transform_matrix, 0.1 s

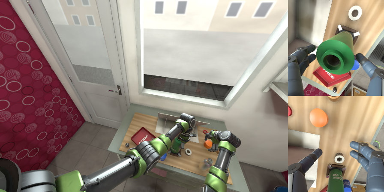R 514 -471 164, 0 0 -100, -100 -9 0, 62, tips 0 -40 145, 12 39 147, -12 39 147. L 514 -236 203, 26 1 -97, -96 -4 -26, 91, tips 0 54 145, 12 -54 147, -12 -54 147. Base. Camera 119 3 982, 75 6 -66, 8 -100 0
right matrix: 0.089 -0.996 -0.004 0.514 -0.996 -0.089 -0.002 -0.471 0.002 0.005 -1.000 0.164; gripper: 0.062; thumb: 0.000 -0.040 0.145; index: 0.012 0.039 0.147; middle: -0.012 0.039 0.147
left matrix: 0.045 -0.965 0.258 0.514 -0.999 -0.044 0.011 -0.236 0.001 -0.259 -0.966 0.203; gripper: 0.091; thumb: 0.000 0.054 0.145; index: 0.012 -0.054 0.147; middle: -0.012 -0.054 0.147
base: 0.000 0.000 0.000

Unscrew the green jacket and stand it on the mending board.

right matrix: 0.089 -0.996 -0.004 0.514 -0.996 -0.089 -0.002 -0.471 0.002 0.004 -1.000 0.164; gripper: 0.063; index: 0.012 0.040 0.147; middle: -0.012 0.040 0.147
left matrix: 0.009 -0.966 0.258 0.513 -1.000 -0.009 0.003 -0.236 -0.001 -0.258 -0.966 0.203; thumb: 0.000 0.055 0.145; index: 0.012 -0.053 0.147
base: 0.000 0.000 0.001
